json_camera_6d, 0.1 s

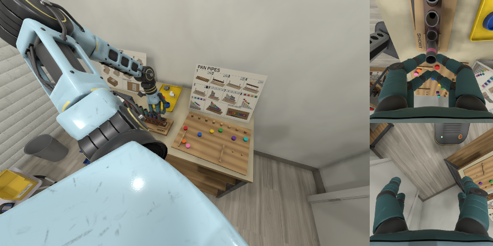R 409 225 147, 0 61 80, -61 -63 48, 112, tips 19 -66 131, 19 66 131, -19 66 131, -19 -66 131. L -134 -63 686, 19 66 73, 33 -74 59, 14, tips 19 15 130, 19 -16 131, -19 -5 128, -19 5 128. Base. Head 52 53. Camera 659, 0 -60 -80
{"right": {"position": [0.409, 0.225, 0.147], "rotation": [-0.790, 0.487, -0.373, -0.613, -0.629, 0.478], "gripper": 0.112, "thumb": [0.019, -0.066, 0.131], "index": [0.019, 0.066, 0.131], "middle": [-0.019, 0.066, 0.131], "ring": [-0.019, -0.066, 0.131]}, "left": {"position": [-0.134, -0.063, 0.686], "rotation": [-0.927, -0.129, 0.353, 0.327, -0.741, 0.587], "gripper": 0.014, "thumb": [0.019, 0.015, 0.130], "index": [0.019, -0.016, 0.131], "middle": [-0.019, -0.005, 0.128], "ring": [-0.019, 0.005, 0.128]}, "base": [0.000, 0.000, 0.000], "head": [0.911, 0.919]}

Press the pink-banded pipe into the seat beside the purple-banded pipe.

{"right": {"position": [0.409, 0.226, 0.146], "rotation": [-0.790, 0.487, -0.373, -0.613, -0.629, 0.477], "gripper": 0.112, "thumb": [0.019, -0.066, 0.131], "index": [0.019, 0.066, 0.131], "middle": [-0.019, 0.066, 0.131], "ring": [-0.019, -0.066, 0.131]}, "left": {"position": [-0.134, -0.063, 0.687], "rotation": [-0.927, -0.130, 0.353, 0.327, -0.742, 0.586], "gripper": 0.000, "thumb": [0.019, -0.001, 0.124], "index": [0.019, 0.011, 0.118], "middle": [-0.019, 0.010, 0.120], "ring": [-0.019, -0.009, 0.119]}, "base": [0.000, 0.000, 0.000], "head": [0.910, 0.920]}
